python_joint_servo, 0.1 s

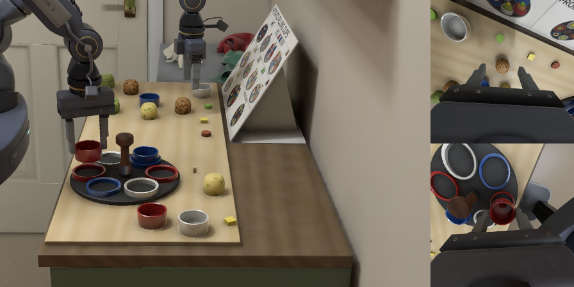R joints -43 25 -35 125 -10 38 88, 349 -155 92, 0 0 -100, -94 -35 0, 57. L joints 0 44 -8 72 -16 63 17, 576 276 99, 0 0 -100, 26 -97 0, 72. Torso joints 528. Base. Camera 532 -1518 682, 6 92 -39, 100 -5 3
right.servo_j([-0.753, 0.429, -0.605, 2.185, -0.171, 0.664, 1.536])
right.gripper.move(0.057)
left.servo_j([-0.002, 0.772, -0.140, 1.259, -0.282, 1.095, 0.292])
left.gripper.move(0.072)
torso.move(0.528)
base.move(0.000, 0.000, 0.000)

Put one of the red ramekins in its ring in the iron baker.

right.servo_j([-0.754, 0.430, -0.605, 2.183, -0.171, 0.666, 1.536])
right.gripper.move(0.052)
left.servo_j([0.092, 0.815, -0.150, 1.125, -0.256, 1.152, 0.230])
base.move(0.000, 0.000, 0.001)
